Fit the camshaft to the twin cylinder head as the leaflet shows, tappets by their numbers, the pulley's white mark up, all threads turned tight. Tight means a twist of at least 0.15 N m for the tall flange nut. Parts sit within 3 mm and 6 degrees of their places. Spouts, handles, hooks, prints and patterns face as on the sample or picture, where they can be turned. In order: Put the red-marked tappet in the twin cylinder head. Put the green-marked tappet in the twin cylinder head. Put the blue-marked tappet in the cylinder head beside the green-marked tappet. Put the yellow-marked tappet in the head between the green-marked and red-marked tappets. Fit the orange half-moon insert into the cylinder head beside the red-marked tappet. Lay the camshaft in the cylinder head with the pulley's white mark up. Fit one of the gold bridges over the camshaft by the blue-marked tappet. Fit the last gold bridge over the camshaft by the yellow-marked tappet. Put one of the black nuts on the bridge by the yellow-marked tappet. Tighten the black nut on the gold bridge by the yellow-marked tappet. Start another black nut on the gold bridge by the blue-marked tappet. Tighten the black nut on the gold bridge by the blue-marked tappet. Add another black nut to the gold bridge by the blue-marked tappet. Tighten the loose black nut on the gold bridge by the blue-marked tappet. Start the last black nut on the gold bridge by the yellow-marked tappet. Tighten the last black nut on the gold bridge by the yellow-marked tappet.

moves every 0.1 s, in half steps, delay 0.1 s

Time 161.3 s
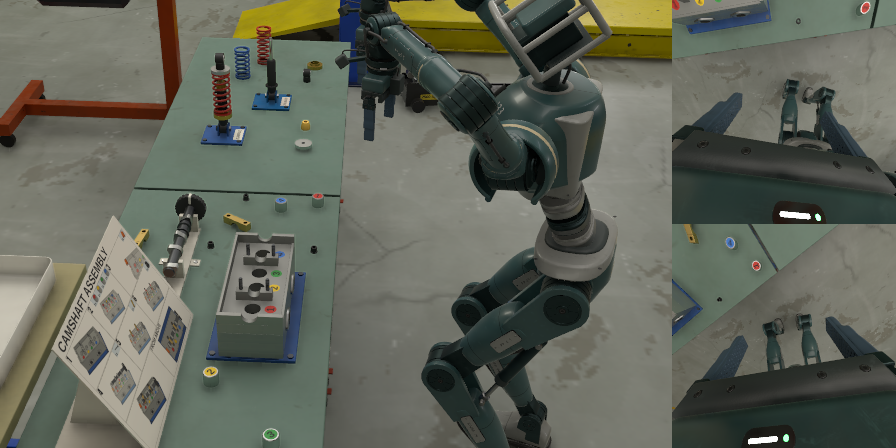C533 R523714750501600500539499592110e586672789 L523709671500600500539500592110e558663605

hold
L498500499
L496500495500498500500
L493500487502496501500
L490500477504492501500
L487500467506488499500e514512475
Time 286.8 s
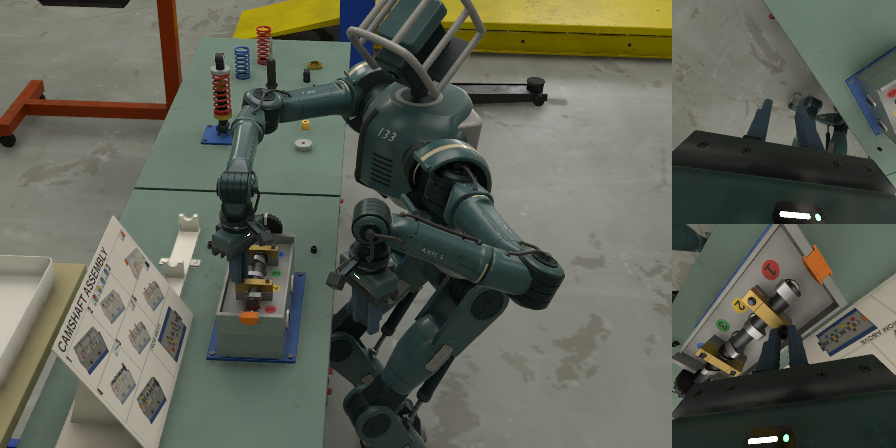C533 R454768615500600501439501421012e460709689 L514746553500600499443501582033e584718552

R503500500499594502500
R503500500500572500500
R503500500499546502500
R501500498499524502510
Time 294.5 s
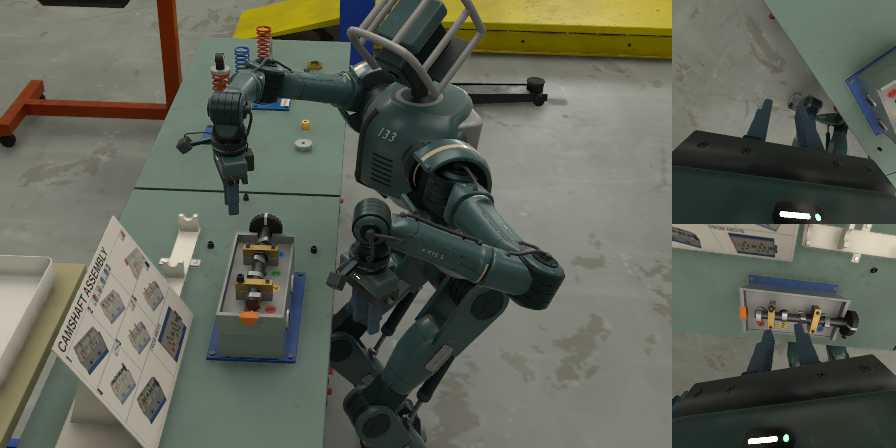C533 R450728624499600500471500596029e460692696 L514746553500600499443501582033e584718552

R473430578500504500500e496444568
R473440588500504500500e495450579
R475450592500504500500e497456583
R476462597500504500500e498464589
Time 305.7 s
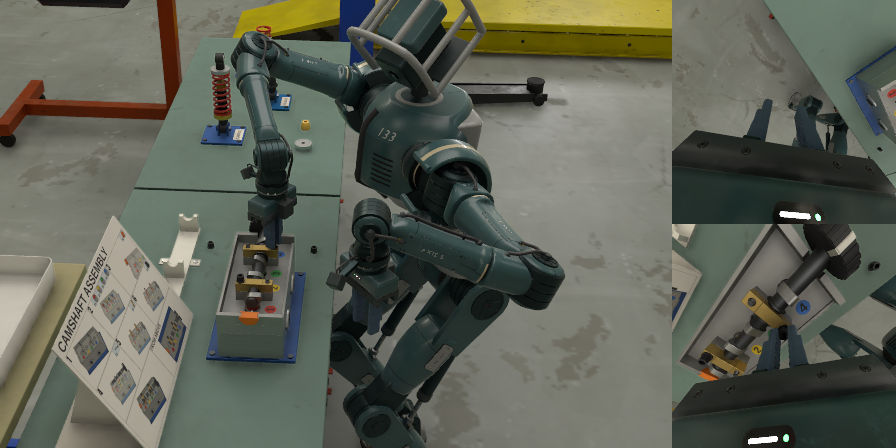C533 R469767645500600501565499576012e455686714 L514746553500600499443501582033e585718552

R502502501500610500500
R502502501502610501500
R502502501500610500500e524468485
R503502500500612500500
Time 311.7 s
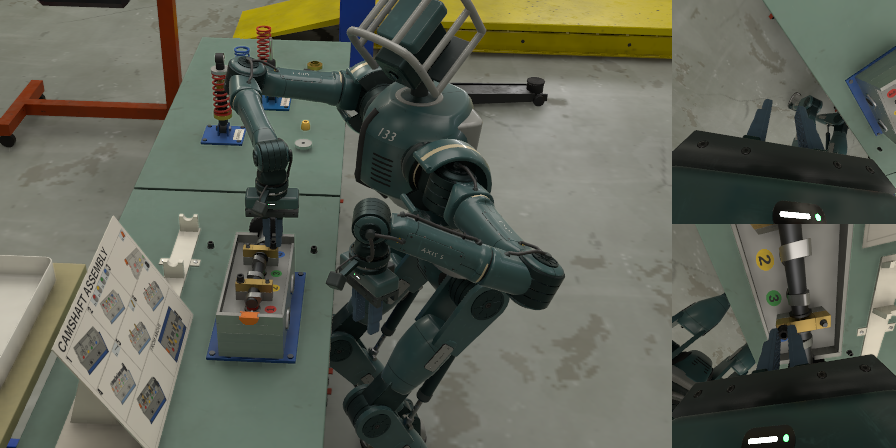C533 R469767645500600501400500500012e449702716 L514746553500600499443501582033e584718552

R501500498500610500500
R500500500500610500500e506480499
R500500500500610500500
R500500500500612500500
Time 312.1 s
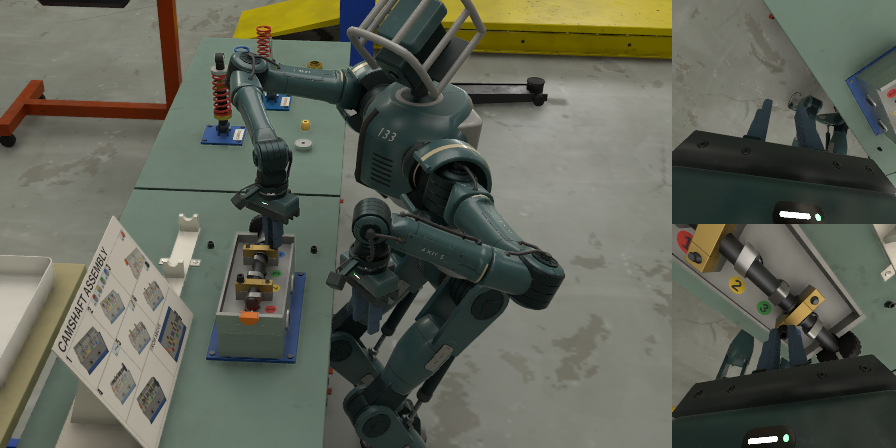C533 R469767645501600501426500567012e450698716 L514746553500600499443501582033e584718552

R500500500500612500500
R500500500502612501500e509474494
R500500500502610501500
R500500500502612501500
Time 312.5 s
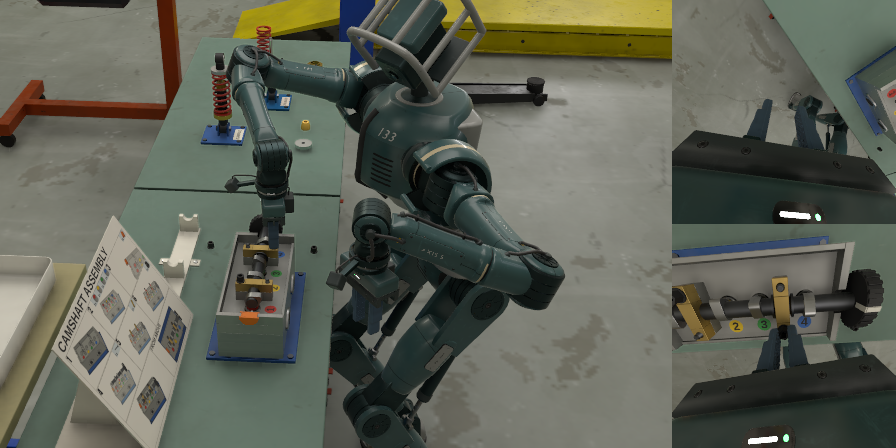C533 R469767645501600501498499600012e451694716 L514746553500600499443501582033e584718551

R500500500502612501500
R500500500502610501500e514470495
R502500501502612501500
R502500501502612501500
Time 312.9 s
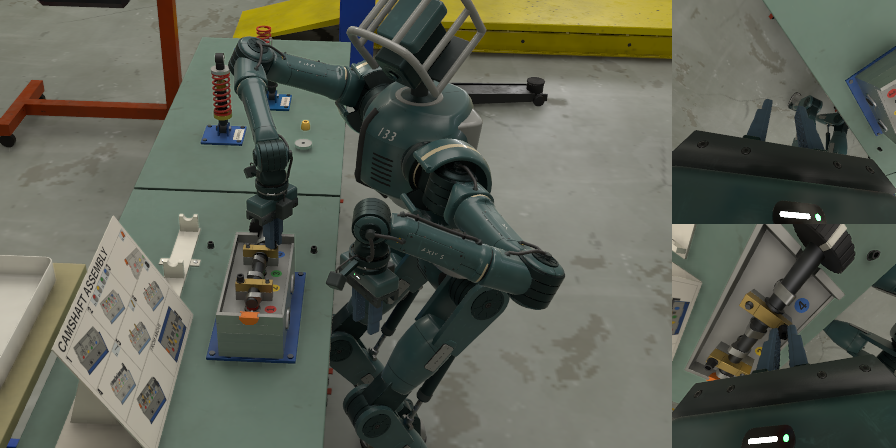C533 R469767645501600501572499569012e453689715 L514746553500600499443501582033e585718552

R502500501502610501500e517470491
R502500501502612501500
R502500501503612500500
R502500501503610500500e524466485
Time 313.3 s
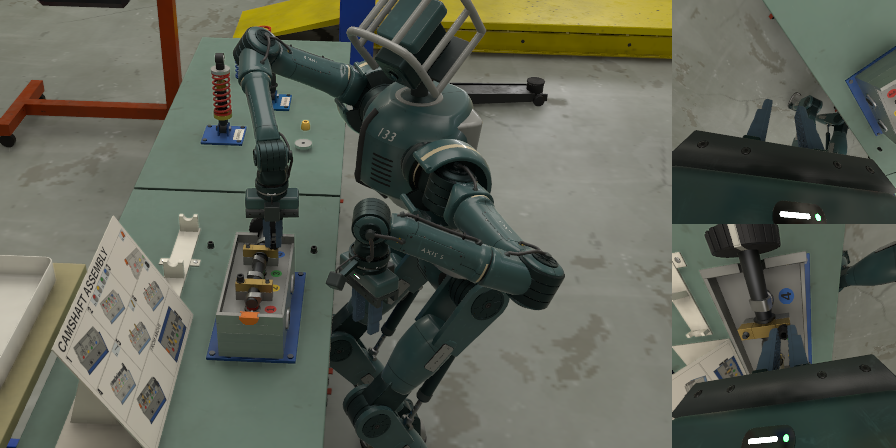C533 R469767645500600500600500494012e457683713 L514746553500600499443501582033e584718551

R503500502503610500500
R504500501501612498500
R504498501501612498500
R504498501501612498500
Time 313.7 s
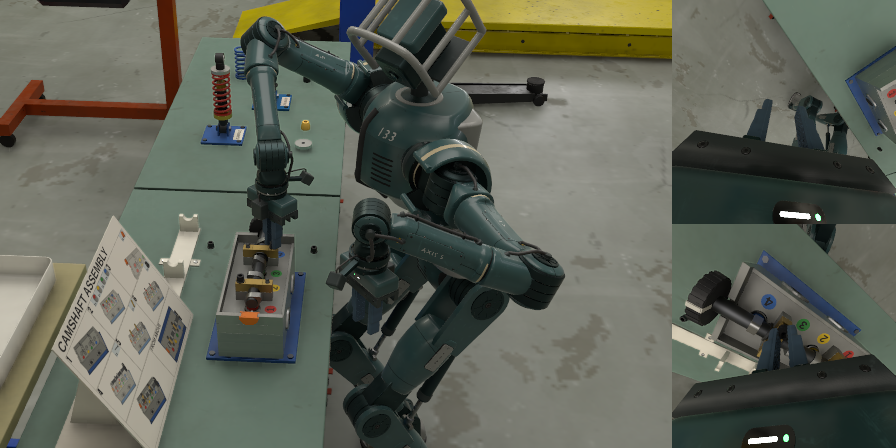C533 R469767645500600501564500423012e462676710 L514746553500600499443501582033e584718552

R506498499501610498500
R506498499501606498500e538468476
R506498499501592498500
R506498499500572500500
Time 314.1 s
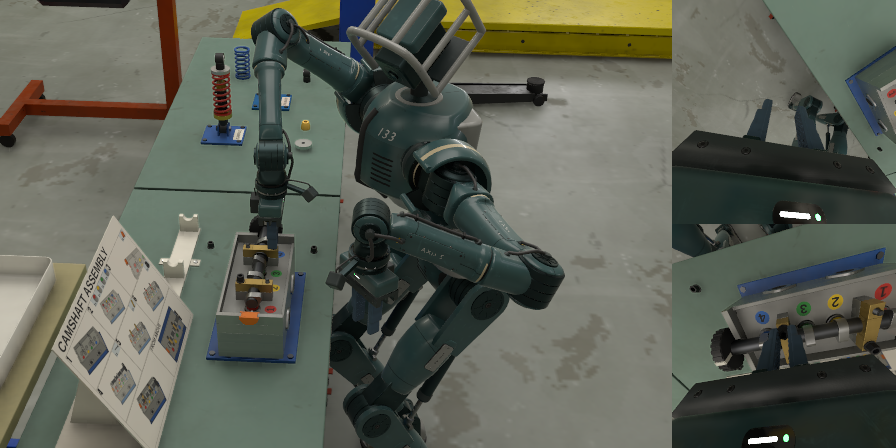C533 R468768645500600501487501401012e469669706 L514746553500600499443501582033e584718552

R504498498500546500500
R504498498501524498510
R504498498500508500509
R503500500500502500500
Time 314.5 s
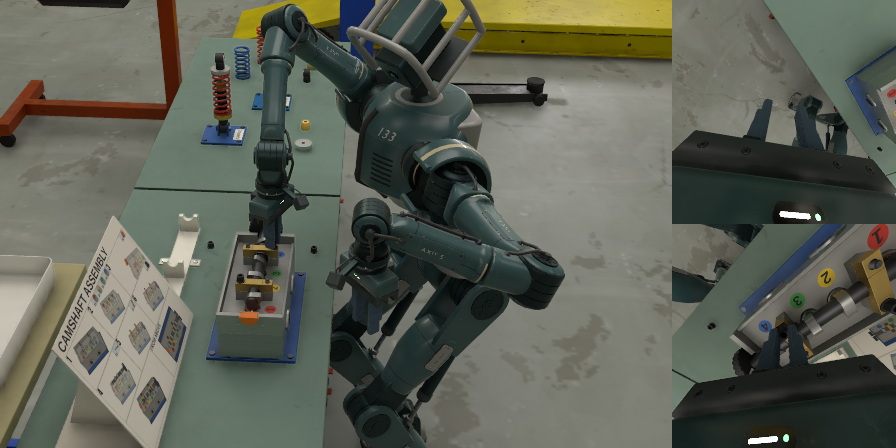C533 R469767645500600501451501413017e473666704 L514746553500600499443501582033e585718552

hold
R500500500500492500500
R500500500500454500500
R500500500500412500500
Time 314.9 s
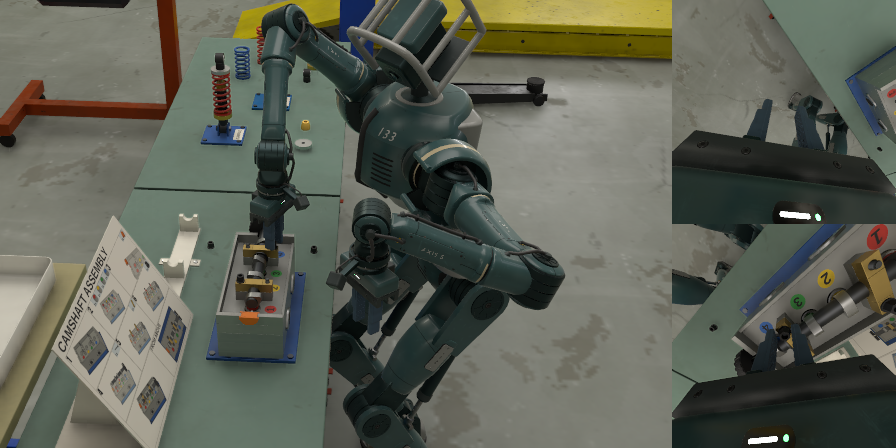C533 R469767645500600501452501412021e473666704 L514746553500600499443501582033e585718552

R500500500500394500500
R500500500500390500500
R500500500500388500500
R497500500500390500500
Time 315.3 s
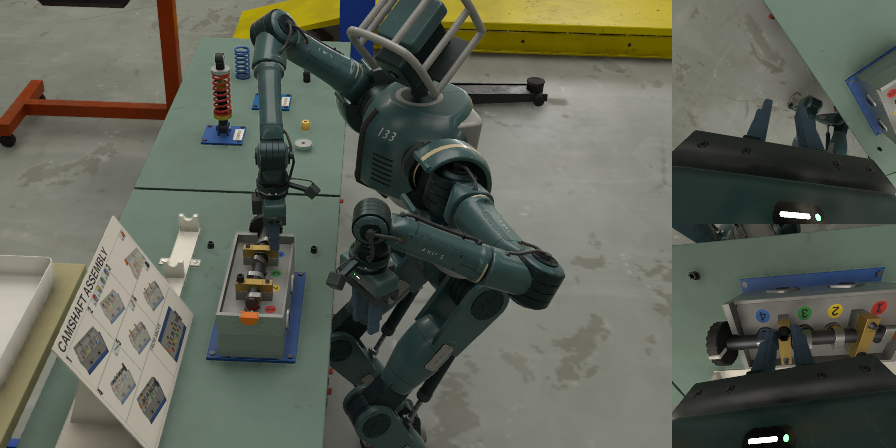C533 R469767645500600501522501402021e466672708 L514746553500600499443501582033e585718552

R497500500500388500500
R500500500500390500500
R500500500500392500500
R500502500500388500500e481528508
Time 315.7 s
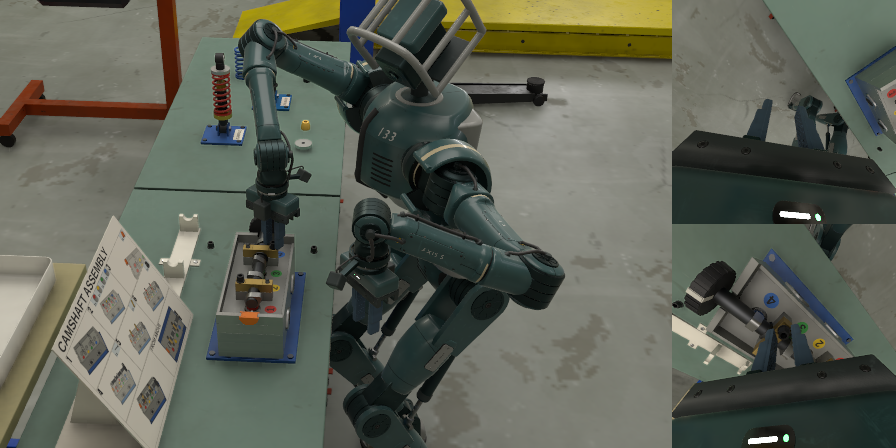C533 R469767645500600501586500449021e459680712 L514746553500600499443501582033e585718552

R500502500500388500500
R502500501500390500500
R502500501501390498500
R500500500500388500500
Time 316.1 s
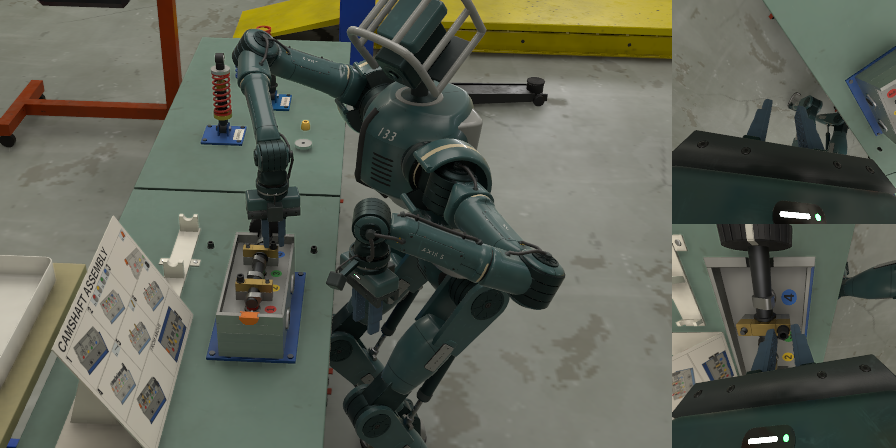C533 R469767645500600501596500528021e455686714 L514746553500600499443501582033e585718552

R498500499500390500500e491520506
R500500500500390500500
R500500500500388500500
R500502500500388500500
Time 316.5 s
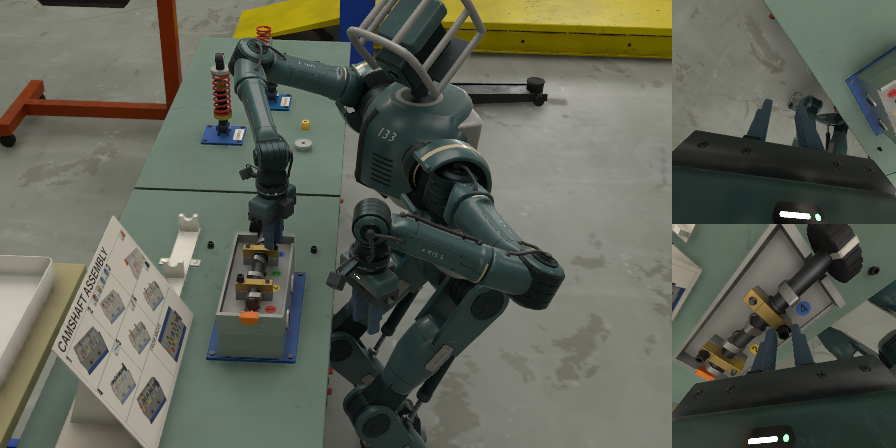C533 R469767645500600501544499590021e452691715 L514746553500600499443501582033e585718552

R499500502500388500500
R500500500500388500500e494516501
R500500500501390498500
R500500500500388500500
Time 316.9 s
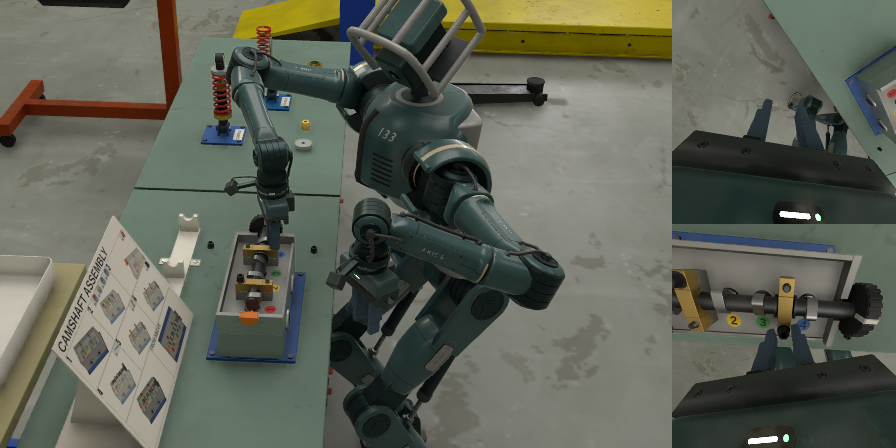C533 R469767645500600501465499593021e450696716 L514746553500600499443501582033e584718551

R500502500500390500500
R500502500500392500500
R500500500500406500500
R500500500500428500500e499504502
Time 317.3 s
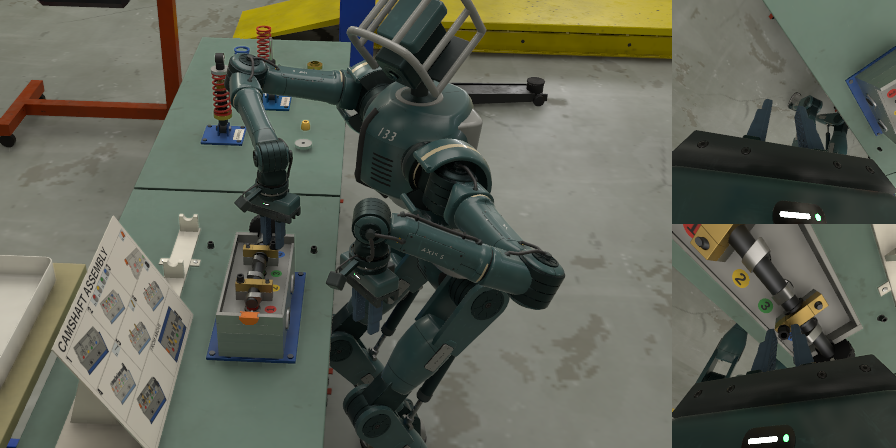C533 R469767645500600501408500538021e449701716 L514746553500600499443501582033e585718552

R500500500500454500500
R500500500500476500500
R500500500500490500500
hold
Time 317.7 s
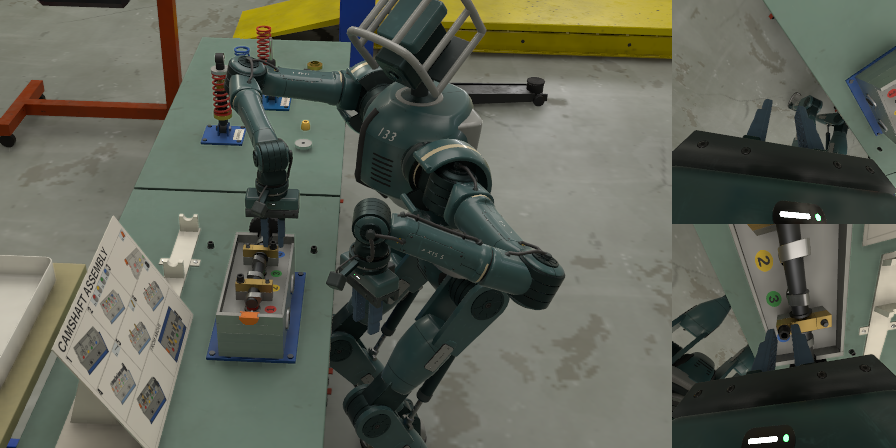C533 R469767645500600501400500501021e449702717 L514746553500600499443501582033e585718552

hold
R500500500500502500479
hold
R500500500500500500500
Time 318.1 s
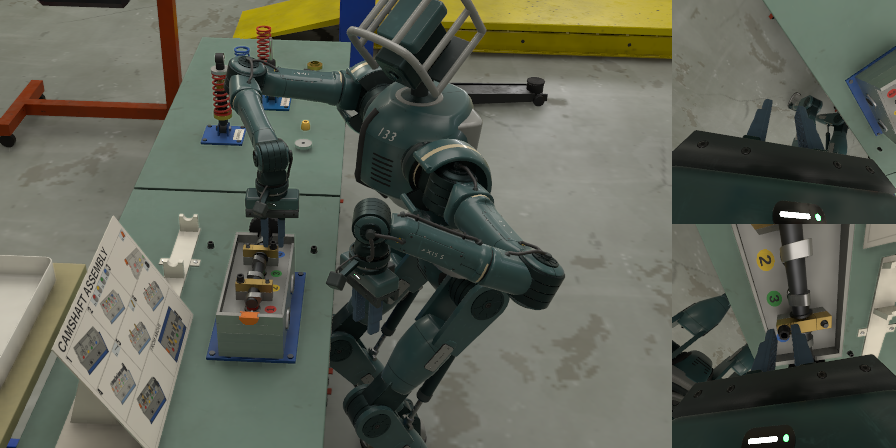C533 R469767645500600501400500500018e449702717 L514746553500600499443501582033e585718552

hold
hold
hold
R502500501500542500500
R502500501500586500500
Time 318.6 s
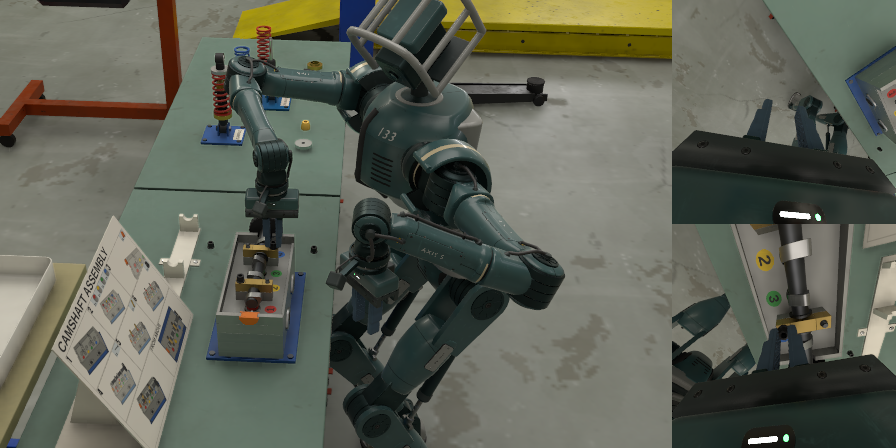C533 R469767645500600501400500500012e449702717 L514746553500600499443501582033e584718552

R502500501500602500500
R500500500500604500500e506480495
R500500500500604500500
R500500500500604500500
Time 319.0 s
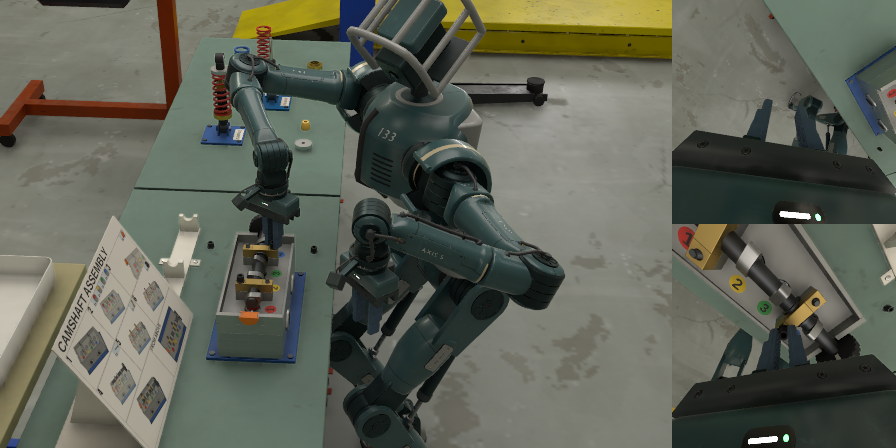C533 R469767645500600501423500564012e450699716 L514746553500600499443501582033e584718552

R500500500500606500500
R500500500500604500500e508476496
R500500500500606500500
R500500500500606500500
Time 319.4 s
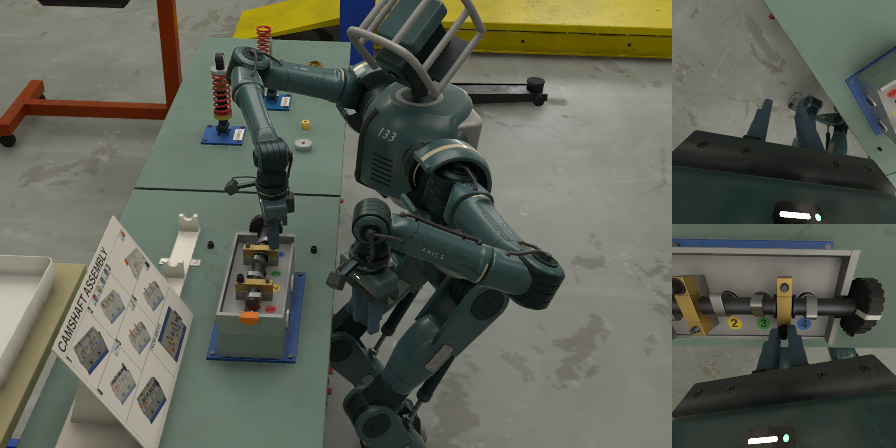C533 R469768645500600501489499599012e451695716 L514746553500600499443501582033e584718552

R500500500500604500500
R502500501500606500500e512474494
R502500501500606500500
R502500501500606500500
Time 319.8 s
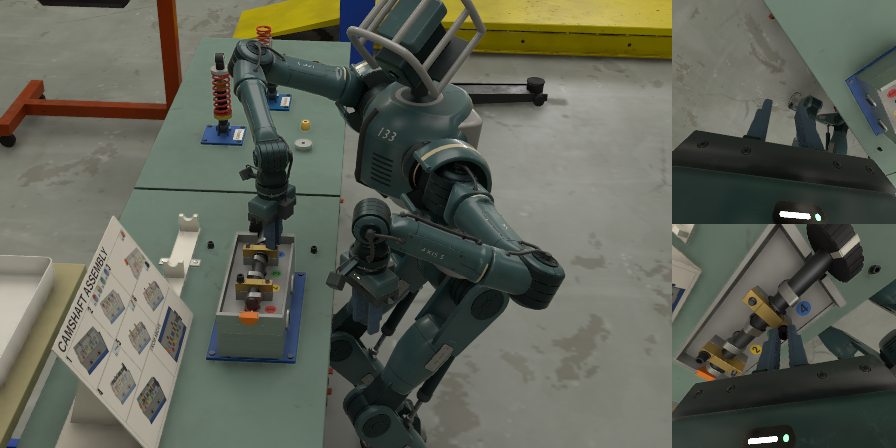C533 R469768645500600501562499578012e453690715 L514746553500600499443501582033e585718552

R502500501500604500500
R502500501500602500500e517470491
R502498501500604500500
R502498501500606500500
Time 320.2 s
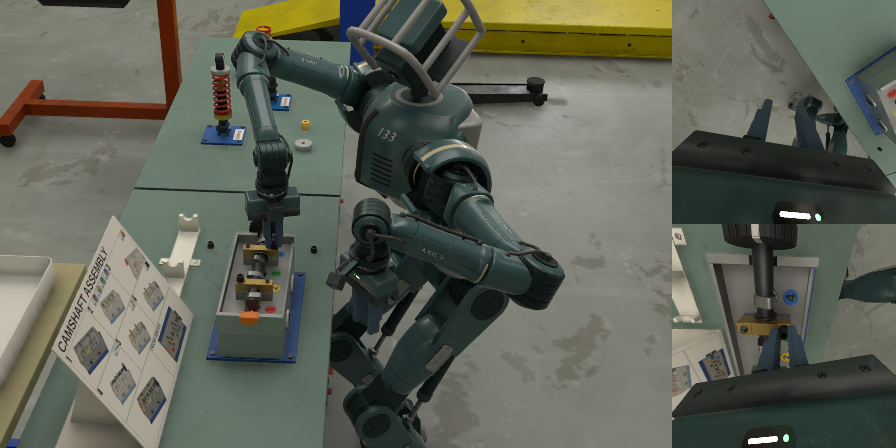C533 R469768645500600501599500513012e456685713 L514746553500600499443501582033e584718551

R502498501500606500500
R503498500501606498500
R503498500501604498500
R503498500500604500500e528466483
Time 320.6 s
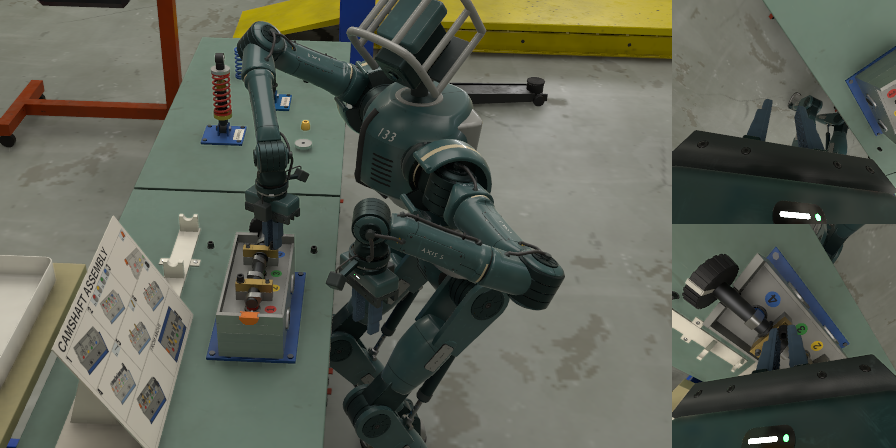C533 R469768645500600501579500439012e459679711 L514746553500600499443501582033e584718551

R503498500500604500500
R504498501500604500500
R506498499500604500500
R504498498500604500500
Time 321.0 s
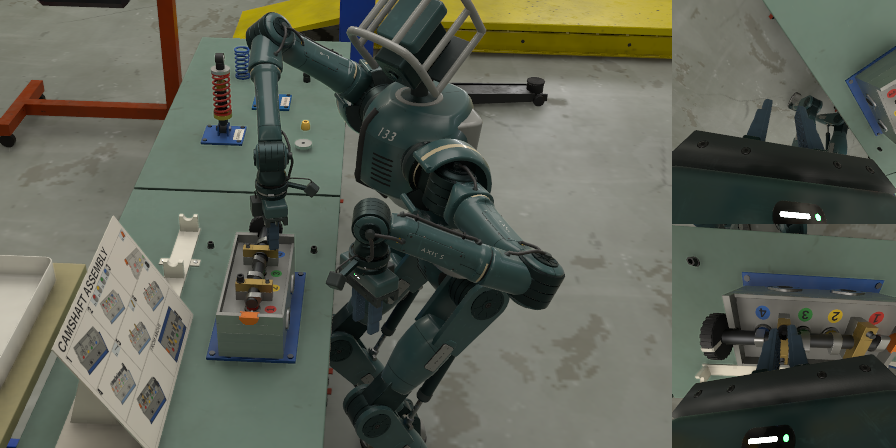C533 R469768645500600501514501401012e465673708 L514746553500600499443501582033e584718552

R504498498500604500500
R504498498500600500500
R504498498500588500500e540474478
R500500500500472500500
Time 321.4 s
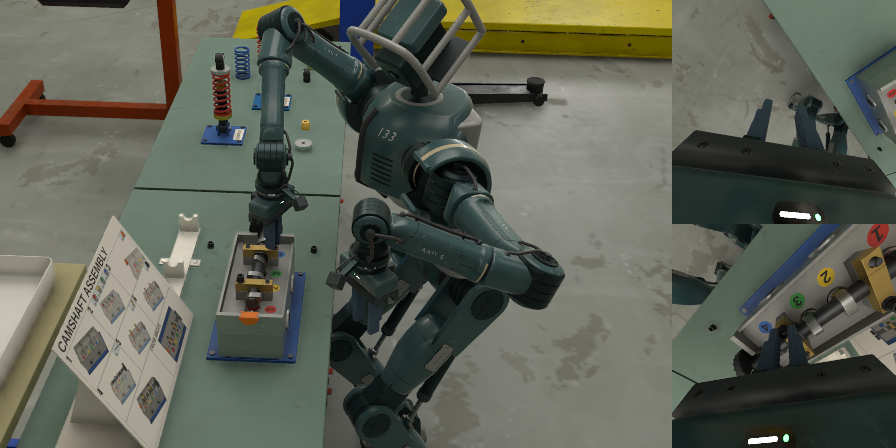C533 R468768645500600501443501418012e472667704 L514746553500600499443501582033e585718552

hold
R500500500
hold
hold
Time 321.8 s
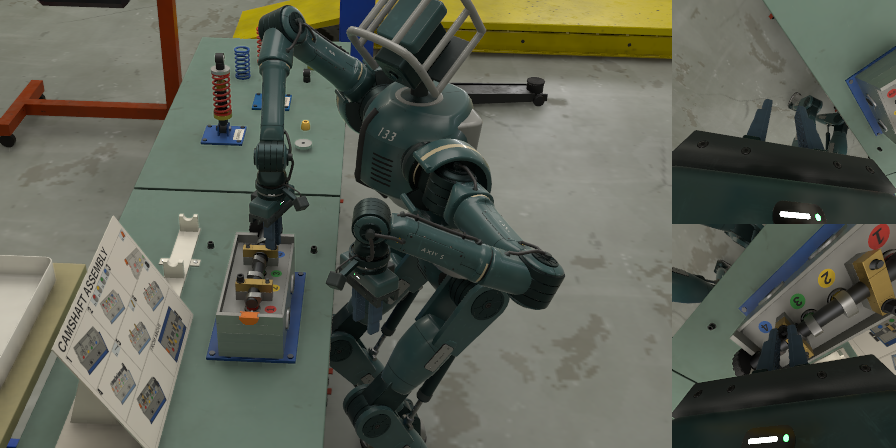C533 R469768645500600501452501412012e472668705 L514746553500600499443501582033e585718552

R500500500500502500500
R500500500500508500500
R500500500500512500500
R500500500500514500500
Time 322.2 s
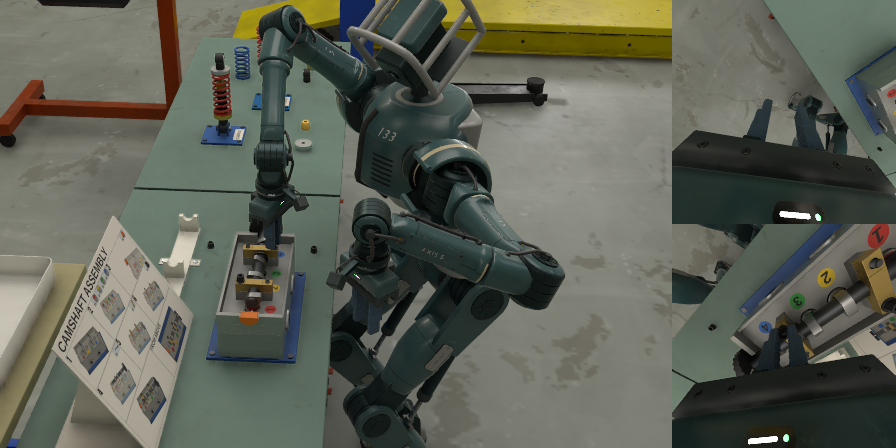C533 R469768645500600501450501413012e472667705 L514746553500600499443501582033e585718552

R500500500500512500500
hold
hold
R500500500500504500510
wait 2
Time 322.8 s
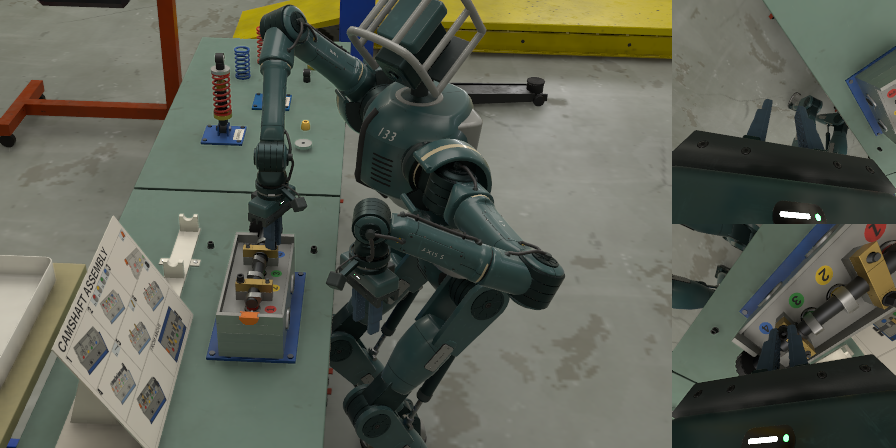C533 R469768645500600501446501416012e472667704 L514746553500600499443501582033e585718552

hold
hold
hold
hold
hold
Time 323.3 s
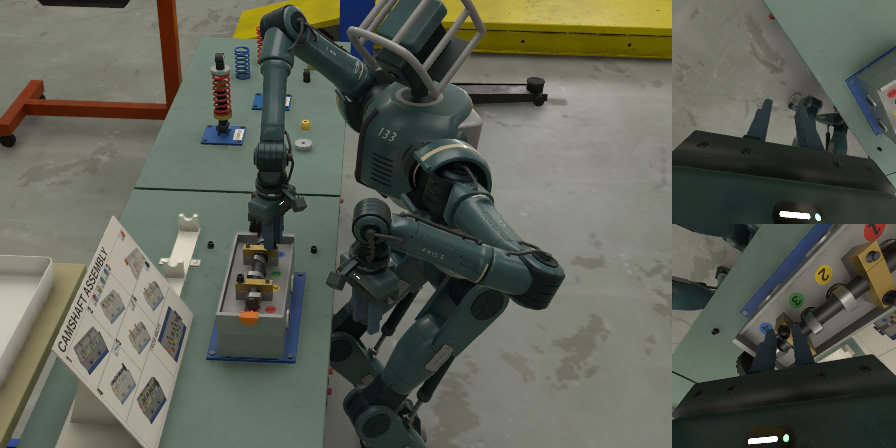C533 R469768645500600501445501416022e472667704 L514746553500600499443501582033e585718552

hold
hold
R500484500500496500500
R498468503500488500500
R487464517500468500500
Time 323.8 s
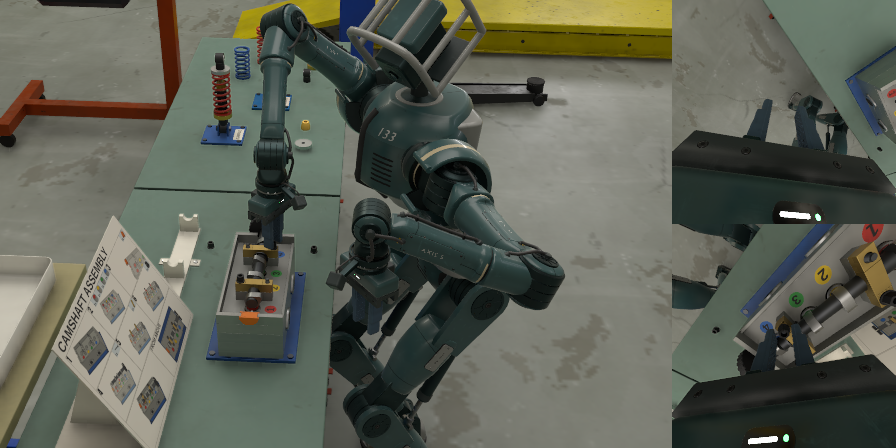C533 R468766645500600501447501415022e473667705 L514746553500600499443501582033e585718552

R473472532500448500507
R460486545500434500500
R453500555500426500500
R449512560500420500500
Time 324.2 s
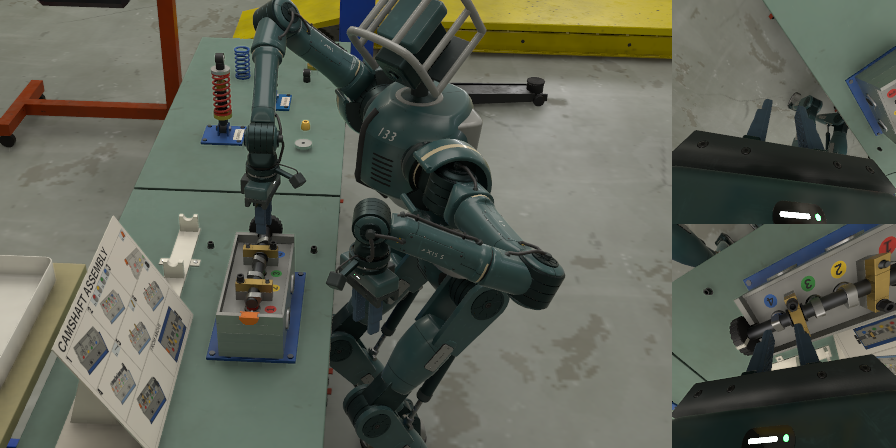C533 R462761653500600501485501401029e468667715 L514746553500600499443501582033e585718552

R449520560500420500500
R451524558500420500500
R452526556502422501500
R452528556502420501500
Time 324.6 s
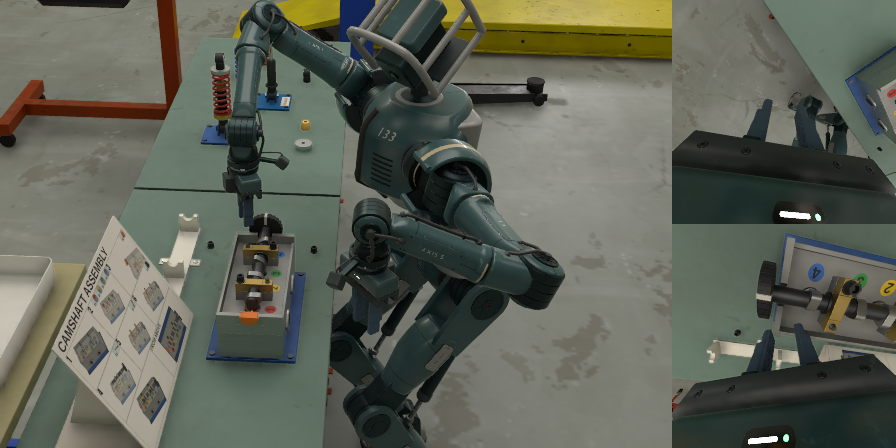C533 R451765665500600500542500409029e459674730 L514746553500600499443501582033e585718552

R453532555500420500500
R454534553500420500500
R454536553502420501500
R454538553502420501500
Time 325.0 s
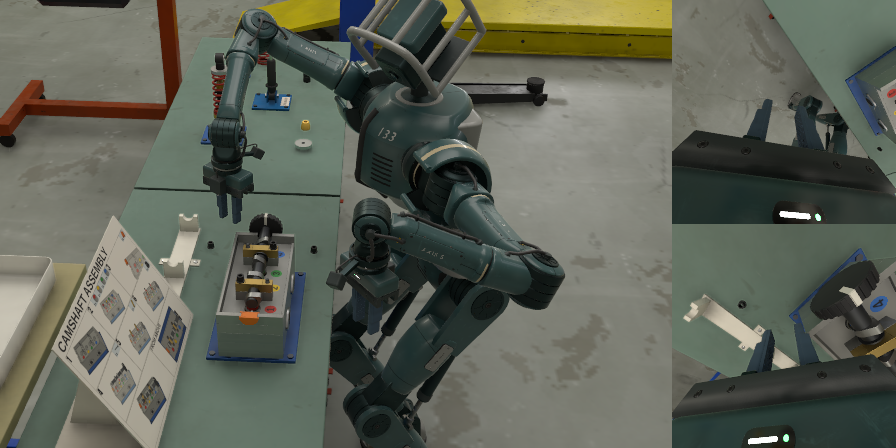C533 R441772677501600500586500449029e454684742 L514746553500600499443501582033e585718552

R456542552500420500500e492536540
R460546550500420500500e492544540
R460548545500420500500e491558541
R465554539500422500500
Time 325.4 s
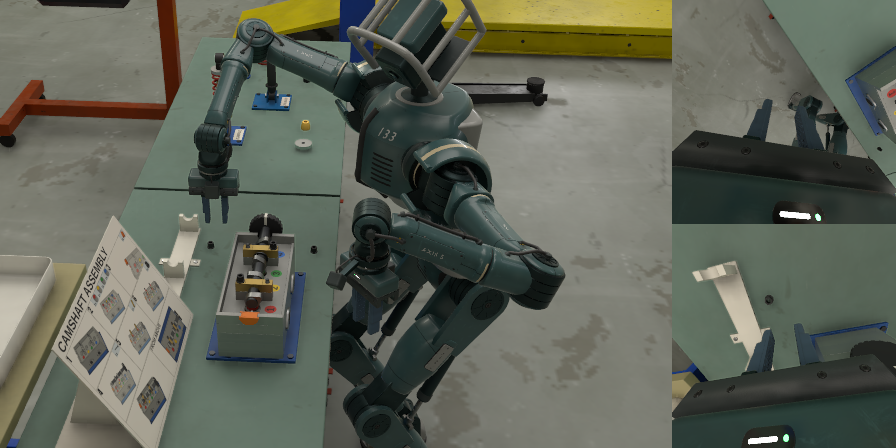C533 R432781688501600500600499505029e452693752 L514746553500600499443501582033e585718552

R472560534500426500500
R487552517500450500500
R495540506500474500500
R500524500
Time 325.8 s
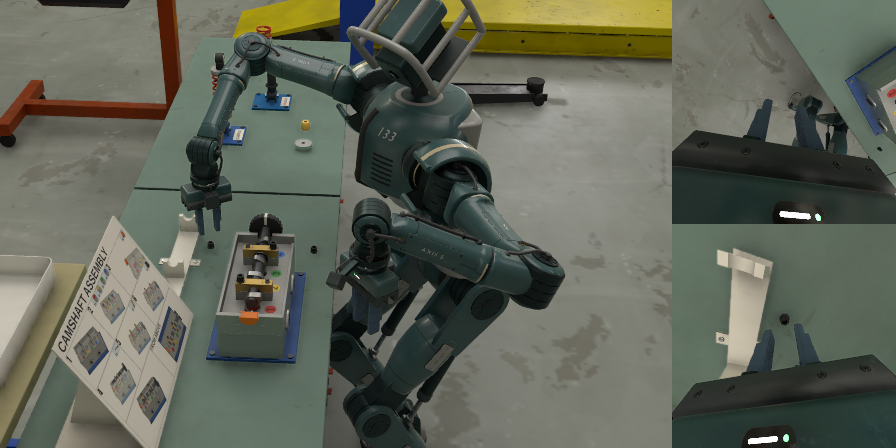C533 R427793693501600500588499548029e450703756 L514746553500600499443501582033e585718552

R500512500
hold
hold
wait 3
R502516501500492503500
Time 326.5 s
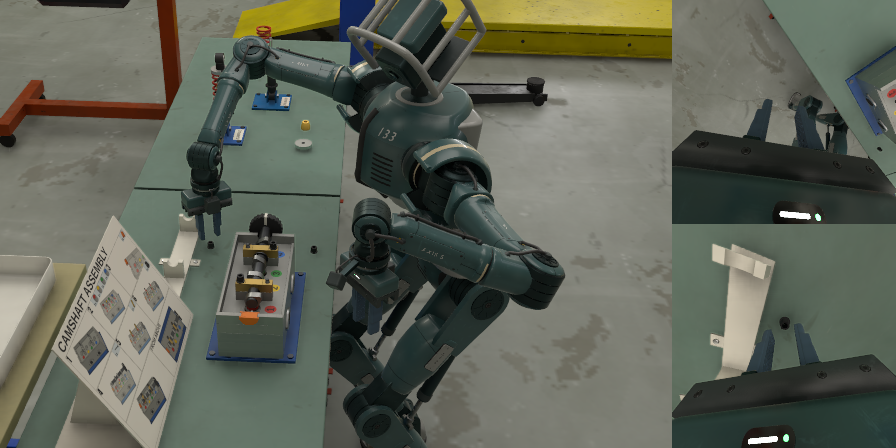C533 R427795693501600500587499550029e450705756 L514746553500600499443501582033e585718552

R503530502500484503500
R502536504500484500500
R499532502500490500500
R500520500e497520498
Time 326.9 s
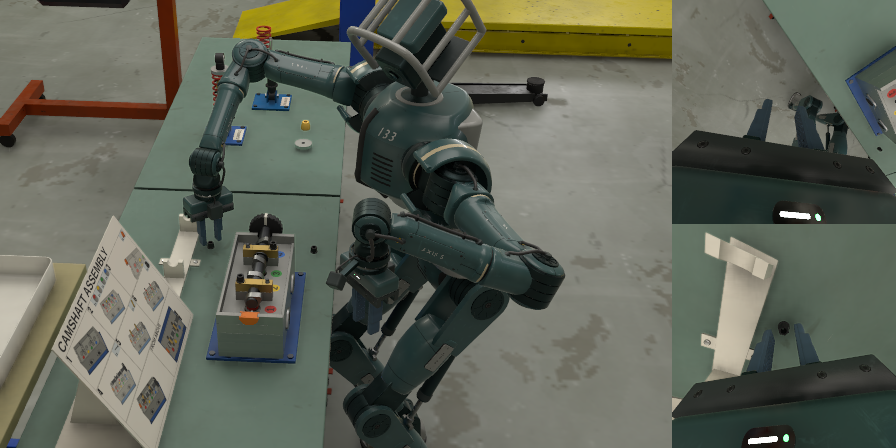C533 R427800693500600500582500557029e449708755 L514746553500600499443501582033e585718552

hold
hold
R500498500500500500471
hold
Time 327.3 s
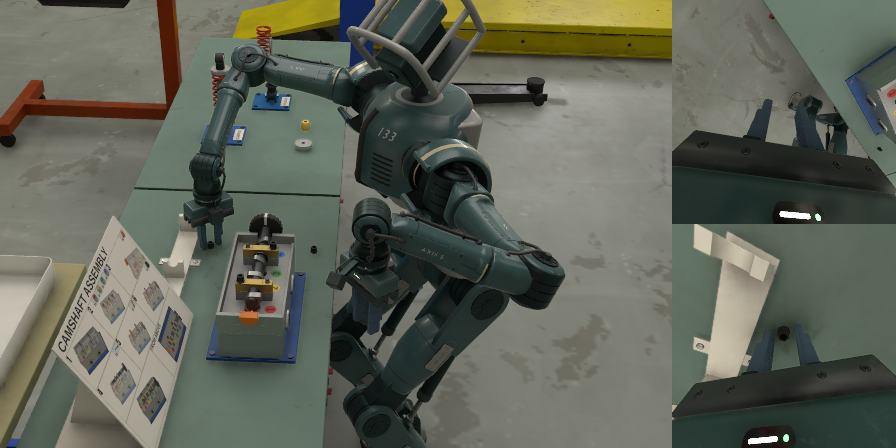C533 R427802693500600500581500558029e449710755 L514746553500600499443501582033e585718552

hold
hold
hold
hold
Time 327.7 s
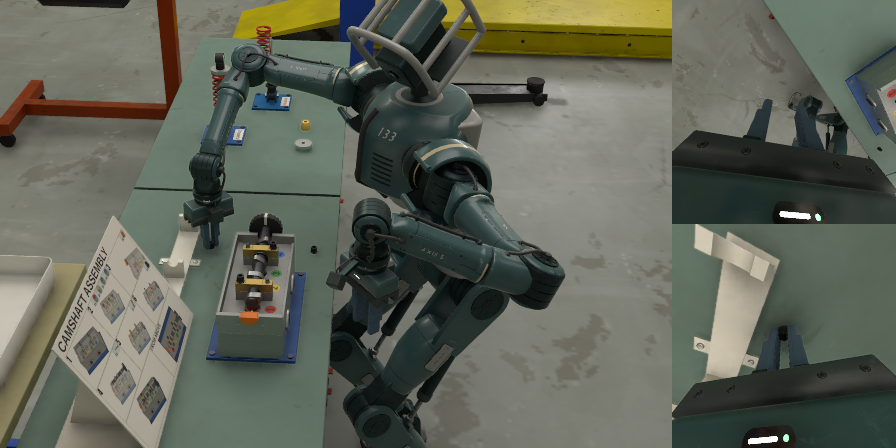C533 R427802693500600500581500558012e449710755 L514746553500600499443501582033e585718552

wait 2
R500484500500496500500
R501464496500488500500
R508444483500462500500
R517432471501438498500
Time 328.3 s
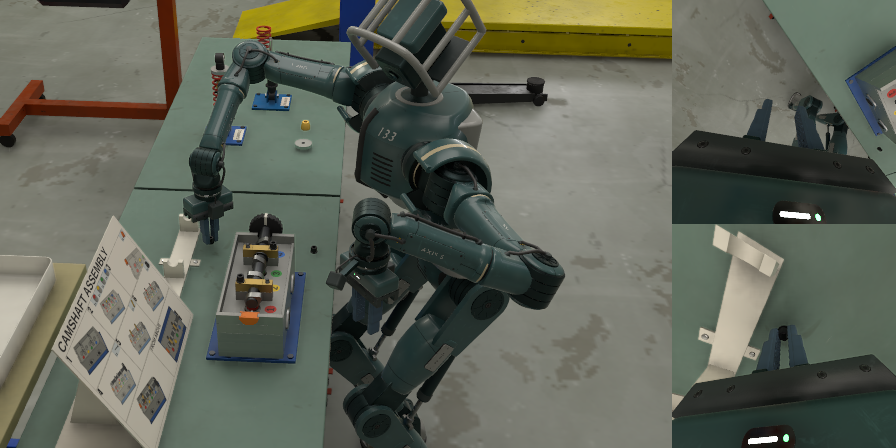C533 R428797693500600500577500564012e449708756 L514746553500600499443501582033e585718552

R524428458500424500500
R528434451500422500500
R531438446501422498500e497472465
R531440443501424498500e498470460
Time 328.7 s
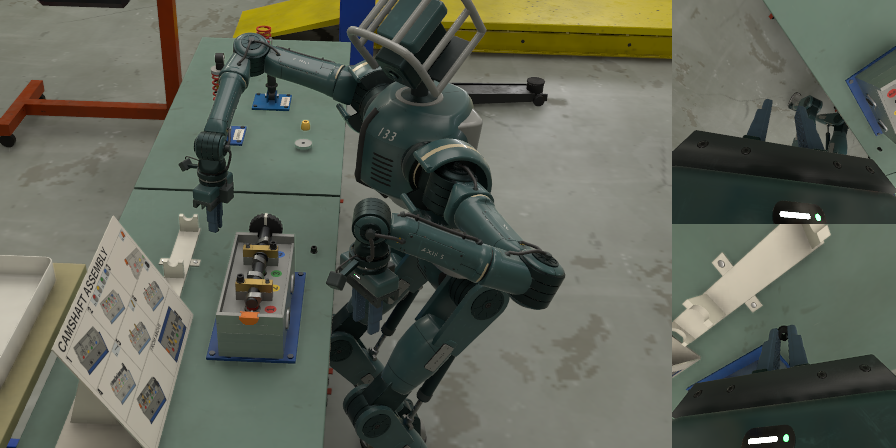C533 R433783684500600500531500595012e449703753 L514746553500600499443501582033e585718552

R532444441500422500500e497476458
R535446438500422500500e497482455
R535450438500422500500e498482453
R536452437500422500500
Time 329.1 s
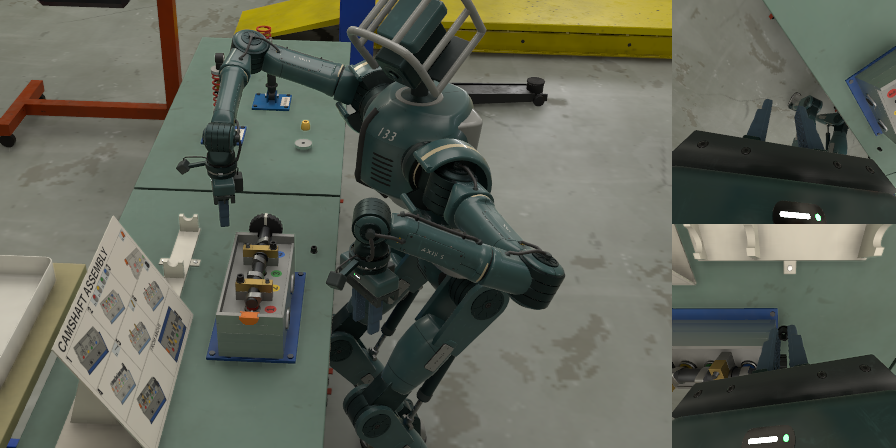C533 R440770671500600501474499597012e449697744 L514746553500600499443501582033e585718552

R537454435500422500500
R539456432500422500500
R539464432500424500500
R538474431500424500500
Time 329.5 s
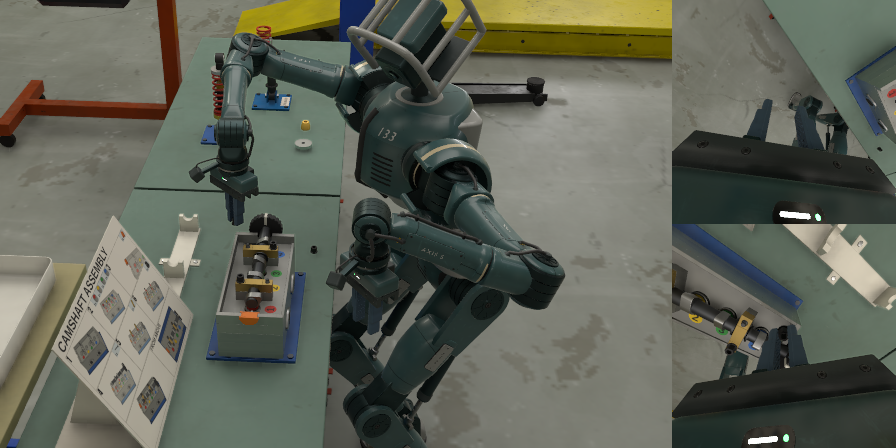C533 R449761657500600501425499567012e449694733 L514746553500600499443501582033e585718552

R533492440501432498500e505504441
R525510454498444499500e504510452
R514526475498466499500
R504532491500482500500
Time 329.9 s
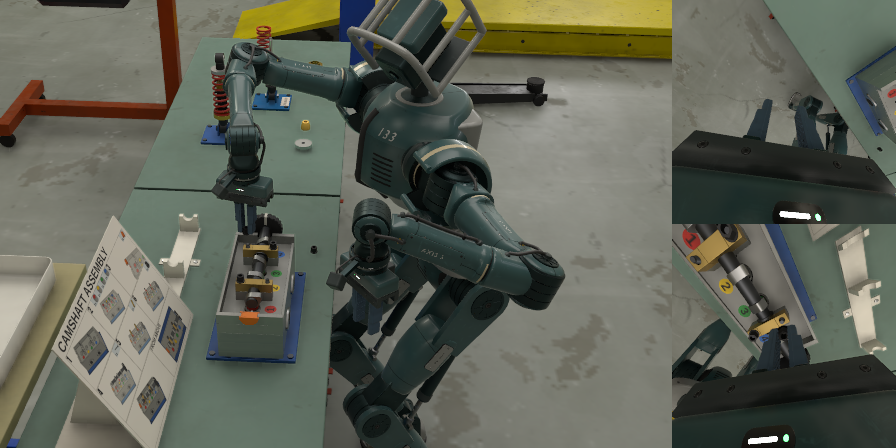C533 R455760646500600501404500526012e450695721 L514746553500600499443501582033e585718552

R500526500
R502514501
R500504500
hold
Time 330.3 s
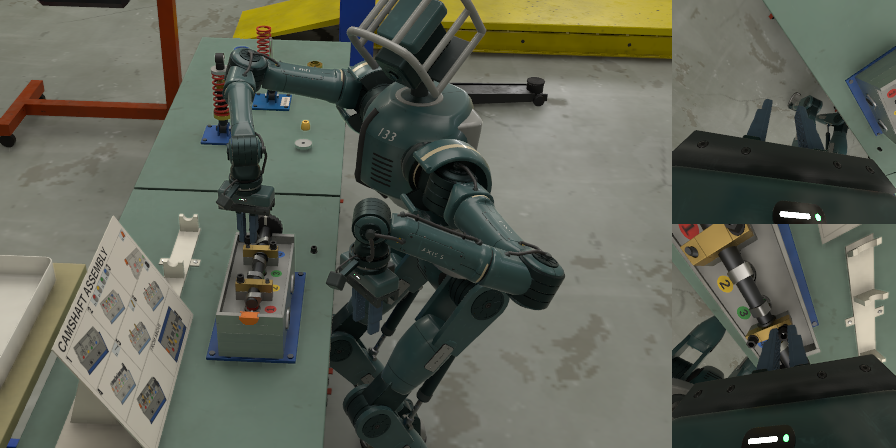C533 R455765645500600501402500522012e449698719 L514746553500600499443501582033e584718552

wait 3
R499502502
R498504503
R498508503
R499510502
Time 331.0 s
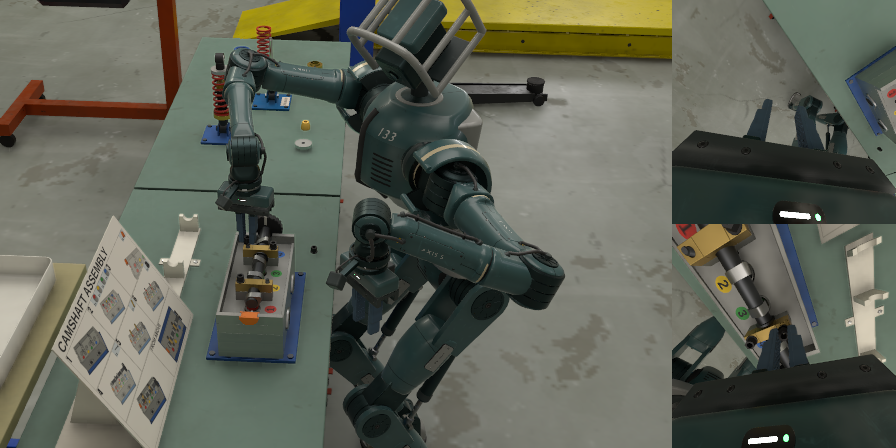C533 R455765645500600501402500522012e449698719 L514746553500600499443501582033e584718551

R500510500
R500510500
hold
R500504500499500502500
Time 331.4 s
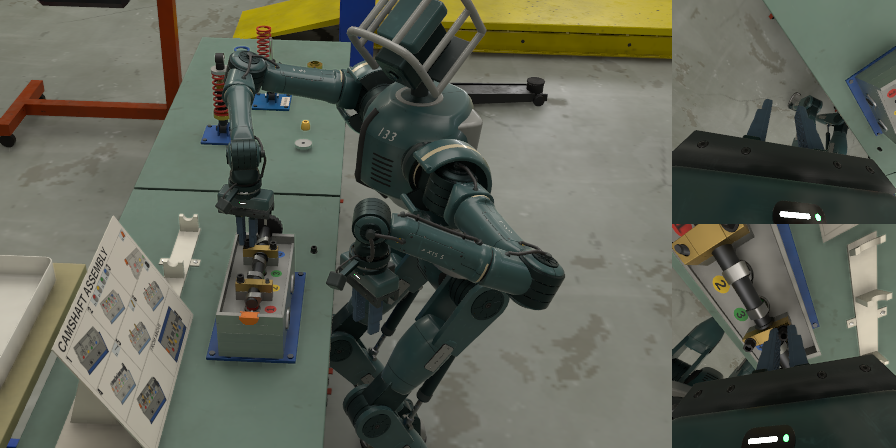C533 R455767646501600501402500522012e449700719 L514746553500600499443501582033e584718552

hold
hold
R500502500500544500500
R500502500500590500500
R500502500500608500500e505482496
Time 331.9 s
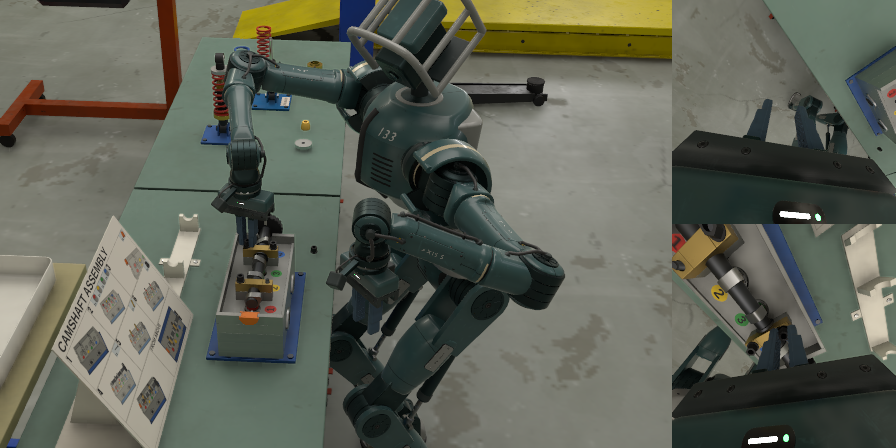C533 R455767646501600501410500543012e449699719 L514746553500600499443501582033e584718552

R500502500500612500500
R500502500500612500500e508476496
R500502500500610500500
R500502500500612500500
